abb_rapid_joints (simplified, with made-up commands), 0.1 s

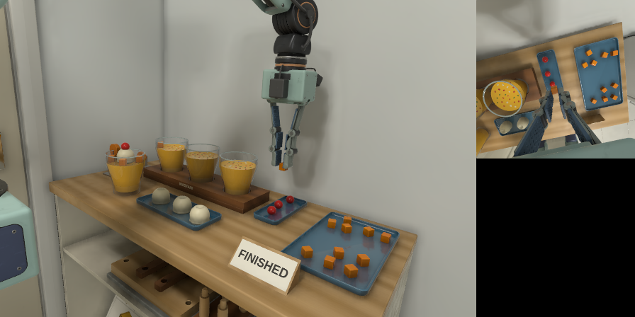R joints 3 36 -16 87 11 58 -23, 565 -132 142, 1 0 -100, 2 -100 0, 15. Torso joints 409. Base. Camera -2 -445 298, 77 59 -25, 62 -78 6
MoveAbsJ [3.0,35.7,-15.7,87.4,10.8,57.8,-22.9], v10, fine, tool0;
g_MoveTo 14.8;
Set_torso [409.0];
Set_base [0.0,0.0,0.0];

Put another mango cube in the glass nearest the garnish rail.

MoveAbsJ [-2.4,34.1,-15.8,87.4,10.1,59.9,-23.2], v400, fine, tool0;
g_MoveTo 13.0;
Set_base [0.0,0.3,0.0];
